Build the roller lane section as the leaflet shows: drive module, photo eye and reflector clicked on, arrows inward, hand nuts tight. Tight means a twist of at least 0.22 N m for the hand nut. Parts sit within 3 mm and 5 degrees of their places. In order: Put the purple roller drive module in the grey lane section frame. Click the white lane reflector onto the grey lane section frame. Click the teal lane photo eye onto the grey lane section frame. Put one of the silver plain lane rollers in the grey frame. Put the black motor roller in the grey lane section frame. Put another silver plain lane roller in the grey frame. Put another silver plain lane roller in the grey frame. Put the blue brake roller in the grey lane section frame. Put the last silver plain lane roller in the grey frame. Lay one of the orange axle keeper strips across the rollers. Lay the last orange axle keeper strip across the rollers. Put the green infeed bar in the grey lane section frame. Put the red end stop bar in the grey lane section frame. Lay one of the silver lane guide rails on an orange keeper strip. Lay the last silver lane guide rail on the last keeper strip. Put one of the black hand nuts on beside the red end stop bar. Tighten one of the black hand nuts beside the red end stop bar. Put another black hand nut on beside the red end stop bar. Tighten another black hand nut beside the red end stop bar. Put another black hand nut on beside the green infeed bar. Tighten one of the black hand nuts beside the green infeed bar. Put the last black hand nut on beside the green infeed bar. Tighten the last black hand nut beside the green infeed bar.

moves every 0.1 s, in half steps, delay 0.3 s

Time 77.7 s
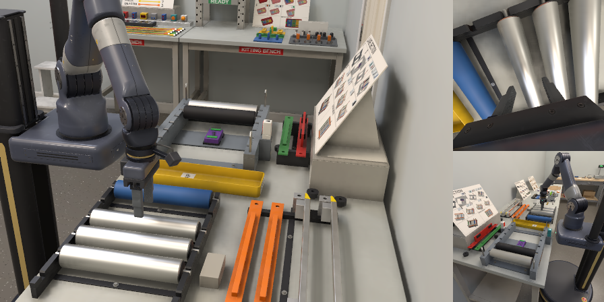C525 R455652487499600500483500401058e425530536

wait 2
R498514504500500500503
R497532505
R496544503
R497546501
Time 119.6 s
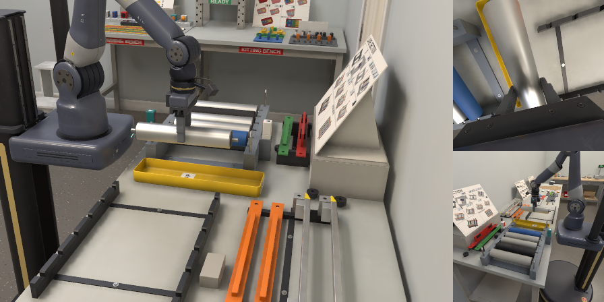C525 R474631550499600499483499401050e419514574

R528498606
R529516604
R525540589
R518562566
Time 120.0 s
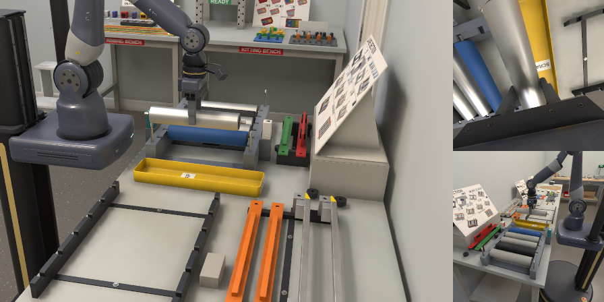C525 R480628573499600499483499401050e417513581

R512568541
R507560519
R502538505
R500514500
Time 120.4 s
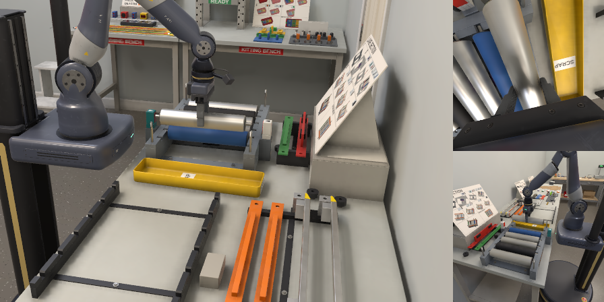C525 R484639590499600499483499401050e427516587

hold
hold
hold
hold
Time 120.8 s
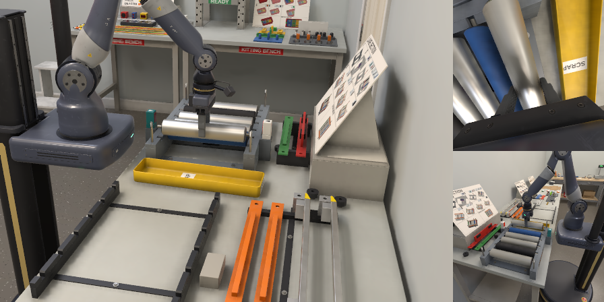C525 R485647591499600499483499401050e435519588

R499496497
R497496496
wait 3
R498508499
R496522500
R496528500
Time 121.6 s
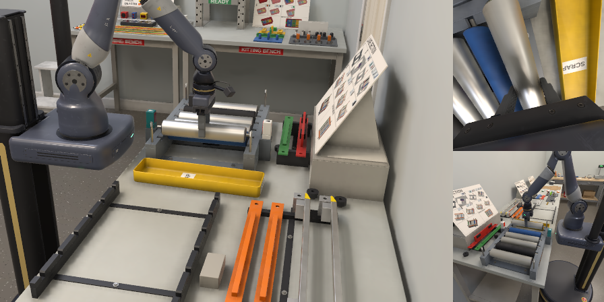C525 R485647591499600499483499401050e435519588

R496528498
R496528498
R498524499
R498512499
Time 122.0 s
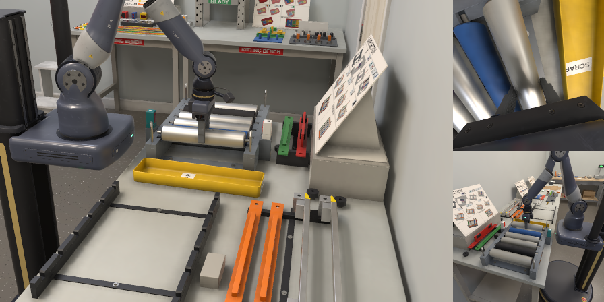C525 R484652591499600499483499401050e439521588

hold
hold
hold
R498498499500500500510
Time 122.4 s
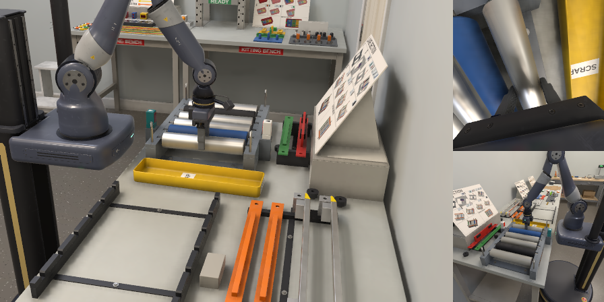C525 R484657591499600499483499401050e444524589

R498498499500500500508
hold
hold
R499488497
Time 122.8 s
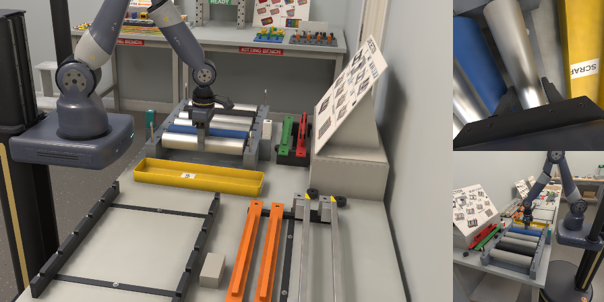C525 R484657591499600499483499401056e444524589

R501464494500502500500
R506444474500506500500
R509440447500512500500
R517450422500520500500
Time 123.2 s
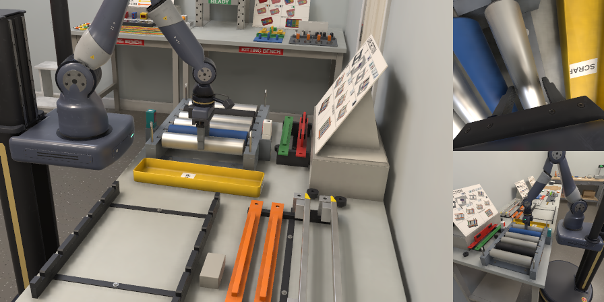C525 R484655591499600499483499401058e443524588

R522466406500528500500
R523482398500534500500
R523494394500536500500
R523500398500536500500
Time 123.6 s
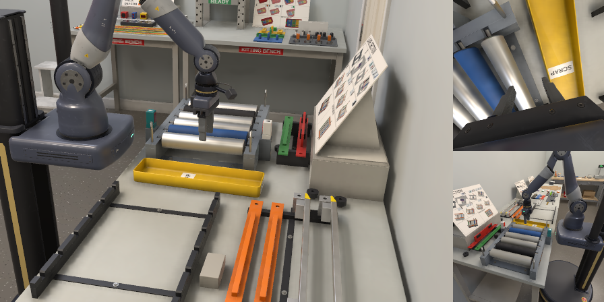C525 R487645581499600499475499403058e435519583

R523504405498538499500
R522508406498538499500
R521508408498538499500
R519506412498538499500
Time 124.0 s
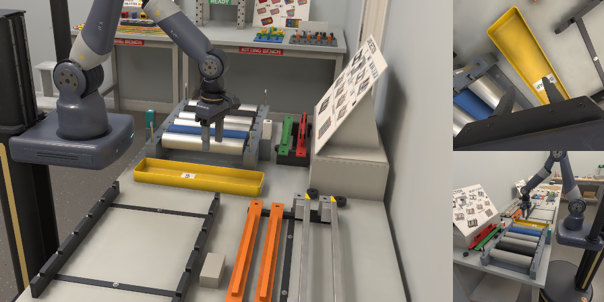C525 R493643557499600500448500415058e437521574

R518506415500536500500
R518508414500536500500
R520506414498536499500
R519506416498538499500
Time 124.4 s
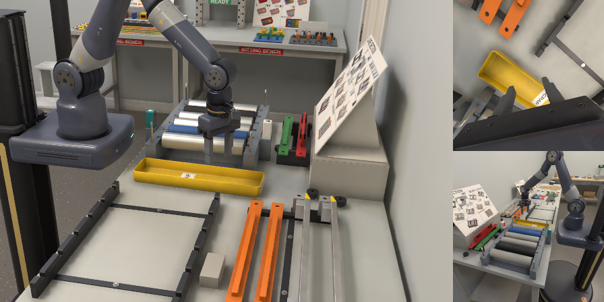C525 R497644539499600500428499431058e442526564

R518506415498538499500
R519506412498536499500
R520506410498536499500
R521508408500536500500
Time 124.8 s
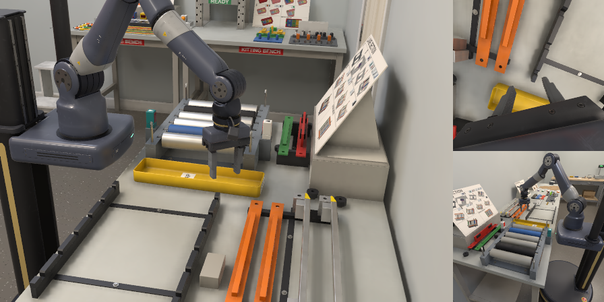C525 R501646521499600500411499453058e446532554

R521508404500538500500
R523512400499538497500
R523514400499534497500
R523520400498532499500
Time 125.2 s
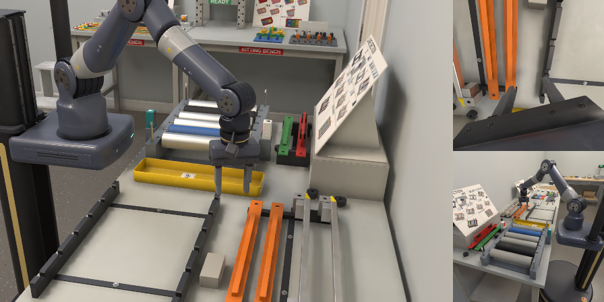C525 R507648499499600500401499483058e450542544

R521526408498528499500
R517532426498520499500
R510534451498512499500
R506526474498506499500
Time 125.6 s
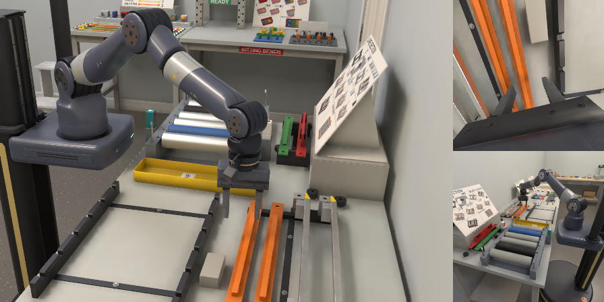C525 R511651480499600500400499506058e454557531

R502512492
hold
hold
hold
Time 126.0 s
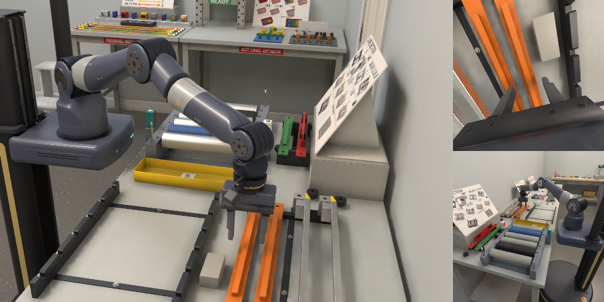C525 R514658468499600500401499517058e457573524

hold
hold
R498496504
hold
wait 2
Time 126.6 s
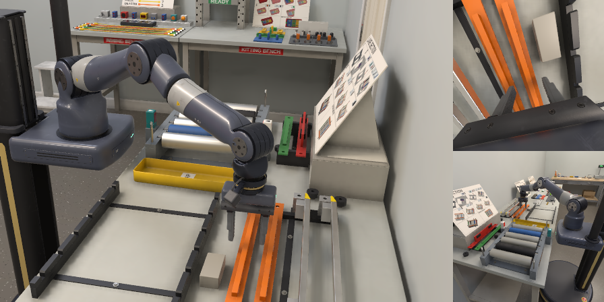C525 R514659468499600500401500517058e457573524

R497498501500500500469
hold
hold
hold
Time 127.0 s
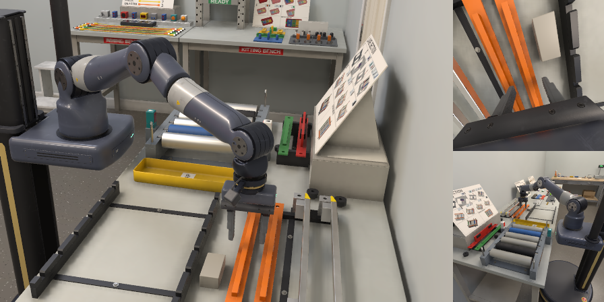C525 R514658468499600500401500517057e457573525

hold
hold
R497506501
R496520500
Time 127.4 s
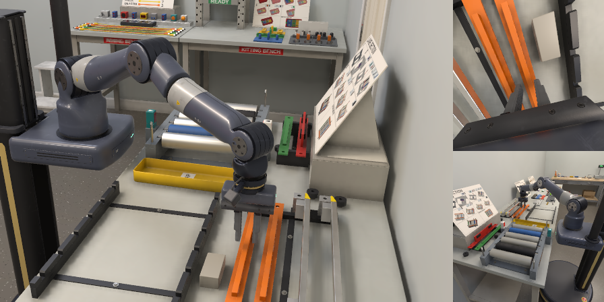C525 R514658468499600500401499517027e457573525

R496530500502500501500
R497532501
R497524501
hold
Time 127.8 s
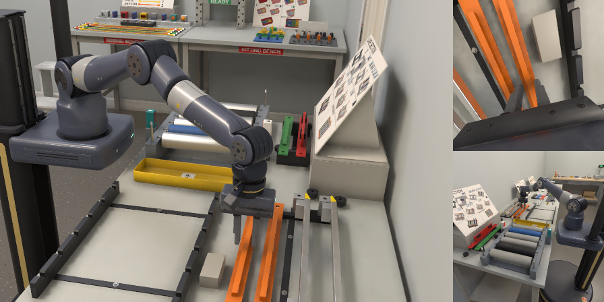C525 R514662468499600500401499517027e457574524

hold
R499498502
hold
R499498502500500500474
hold
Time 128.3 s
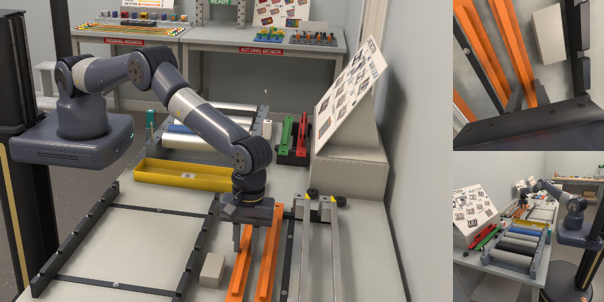C525 R513666468499600500401499517027e457577523

hold
hold
R497498501
hold
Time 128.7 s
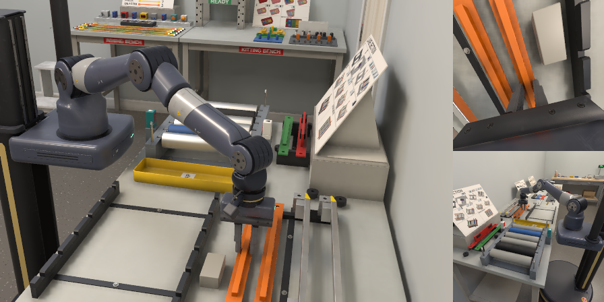C525 R514666468499600501401499517017e457577523

R496484505
R496460509
R491436524
R483424550
R474426574
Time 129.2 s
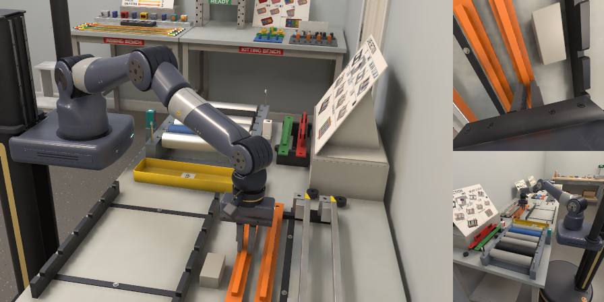C525 R513665468499600501401499517012e457577524

R468440591
R464456600
R462466604
R462474606
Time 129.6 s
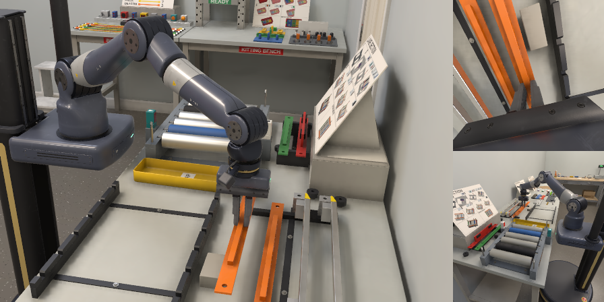C525 R510651478499600500401499517012e454558530

R462478604
R462480606
R461482607
R462482606
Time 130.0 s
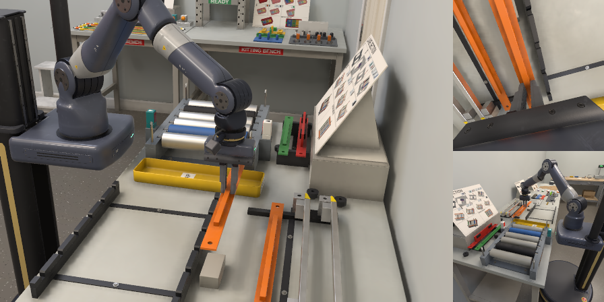C525 R503644499499600500401499517012e447539544

R464482605
R464482605
R462482604
R462482606501500498500
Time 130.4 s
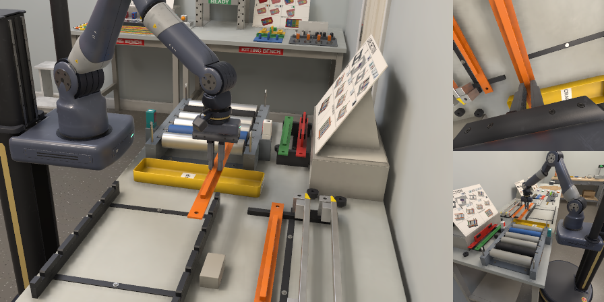C525 R494641522499600500401499517012e440527557

R462482606
R462482604
R463482607
R463482607
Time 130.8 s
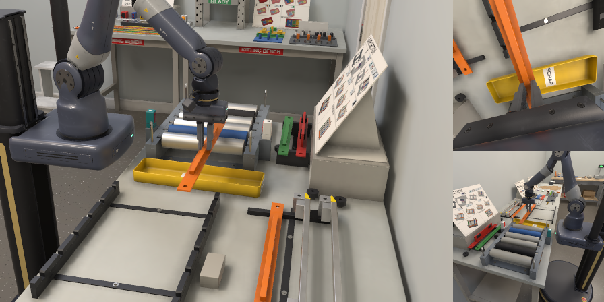C525 R488638542499600500401499517012e431519570

R463482607
R464484605
R464484605
R463482607
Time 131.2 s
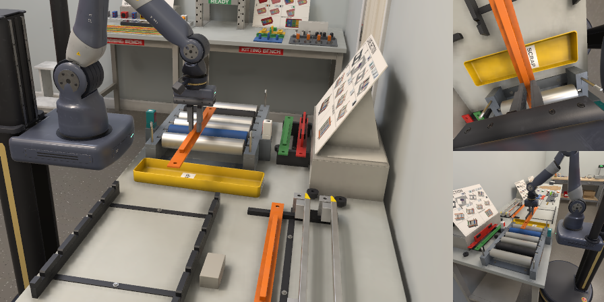C525 R479634565500600499401500517012e421514580

R463482607
R463482607
R463484607
R464486605
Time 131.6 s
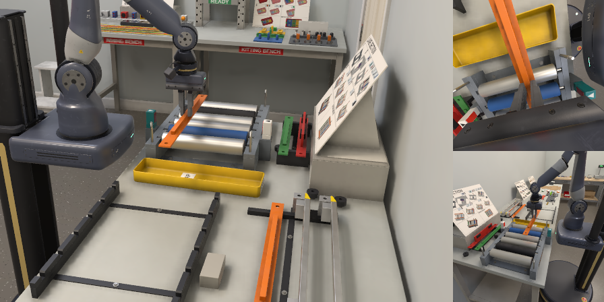C525 R470631591500600499401500517012e411511587

R465488607
R465492607
R466500601
R472510584504500502500
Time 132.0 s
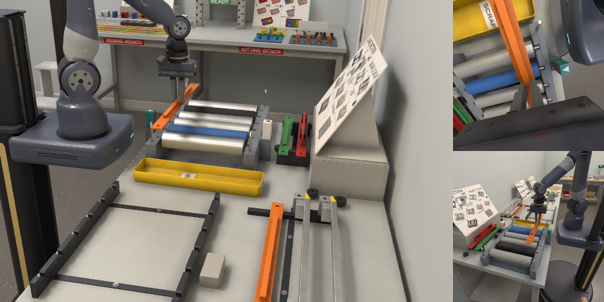C525 R462628613500600499401500517012e406511590

R482524558
R492524532
R499510513
hold
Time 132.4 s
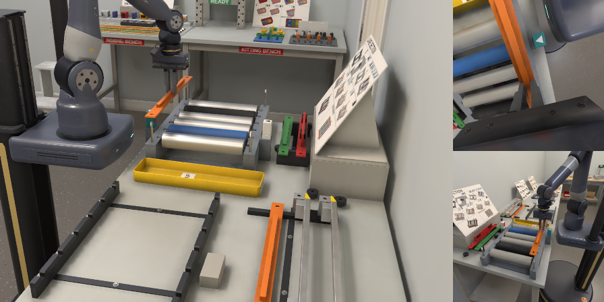C525 R455628634500600499401500517012e407511595

hold
hold
hold
hold
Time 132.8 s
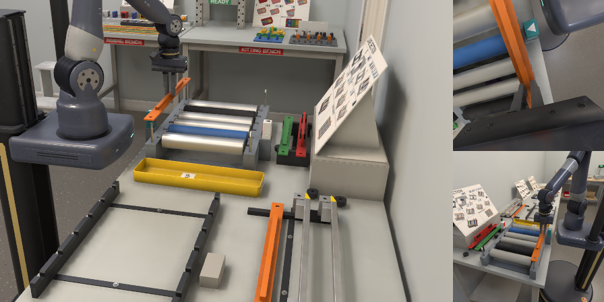C525 R454632638499600500401499517012e410512599

R502498496
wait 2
R499498497
hold
R499500497
R500508496
R498516495
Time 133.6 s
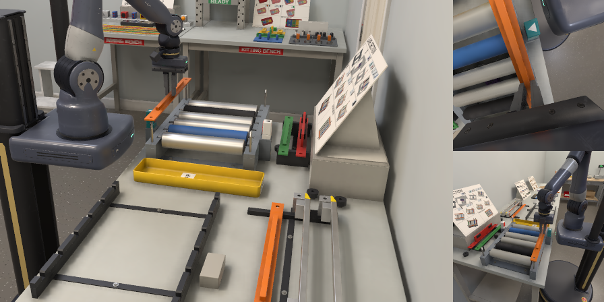C525 R454632638499600500401499517012e410512599

R500520496
R499520497
R499512497
hold
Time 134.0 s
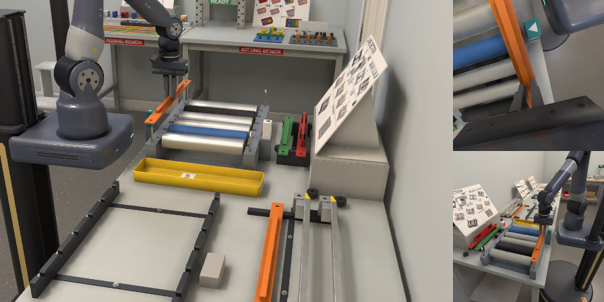C525 R454634638499600500401499517012e411513600

hold
R499516497
R499536497
R498546499
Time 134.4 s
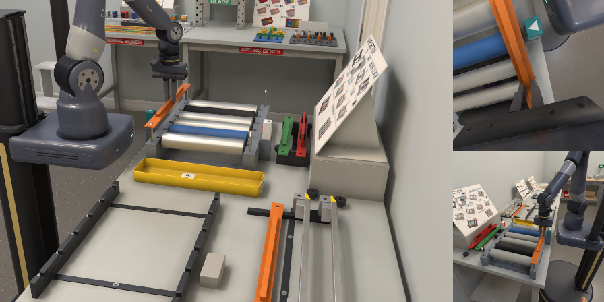C525 R454637637499600500401499517012e413513602

R500546500
R499542497
R499534497
R499518497
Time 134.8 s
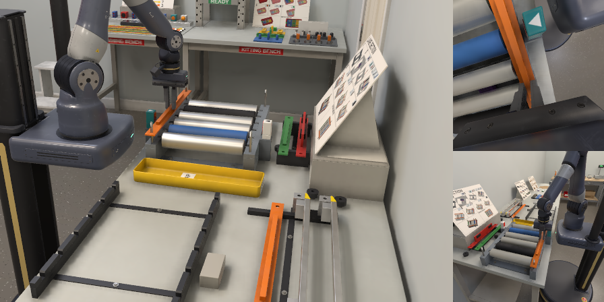C525 R454645638499600500401499517012e418515606

hold
hold
R499504497500500500514
hold
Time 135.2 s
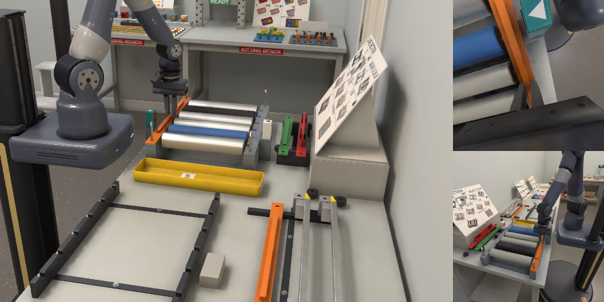C525 R454651637499600500401499517012e423518610

hold
hold
R499494497
R505476489
R511458476
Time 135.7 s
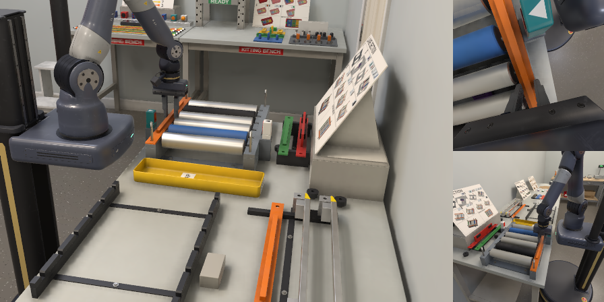C525 R454652637499600500401499517026e424518611

R523456447498500499500
R534468419496500500500
R541480402493500501500
R543490394493500501500
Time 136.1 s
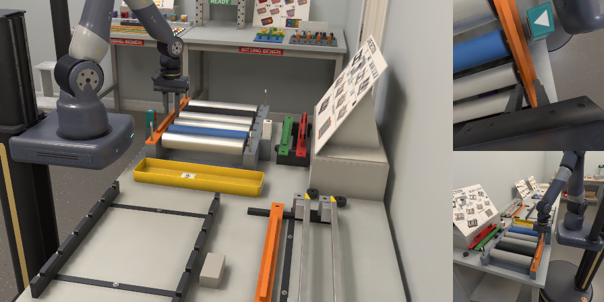C525 R455647635499600500401499517026e421516607

R543498394493500501500
R544502392491500500500
R545504395491500500500
R545506395491500500500
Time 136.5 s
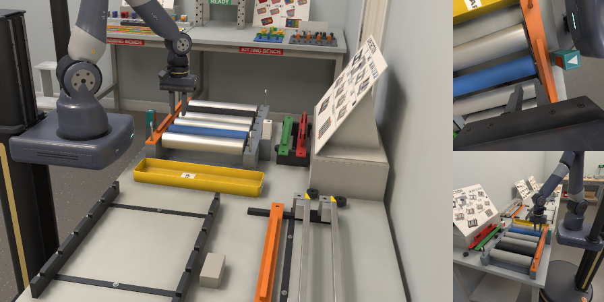C525 R463642616499600496401499517026e420514597

R543506394488500501500
R544506392488500501500
R545506395490500502500
R546506391488500501500
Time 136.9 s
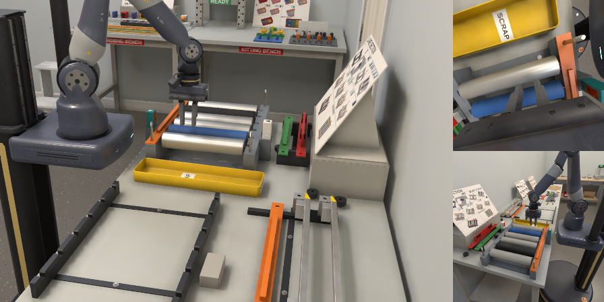C525 R473643594498600492401499517026e426515590

R543506394489498499500
R543506394489498499500
R545506395488500501500
R545506395490500502500
